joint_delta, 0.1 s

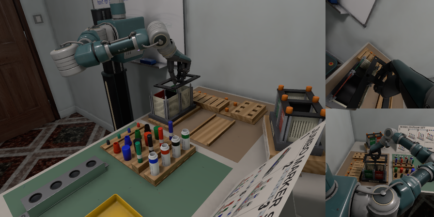R joints 86 50 -77 100 113 -72 -43, 502 -85 180, 2 0 -100, -1 100 0, 16, tips 15 30 125, 24 60 126, 6 61 125, -10 43 56, -22 41 51. Torso joints 651. Base. Camera 1055 -723 490, -64 62 -46, 72 69 -8

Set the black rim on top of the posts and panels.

R499538486580497530536485t502512497i499493498m500497498r500499500l500500500 T495 B500500500
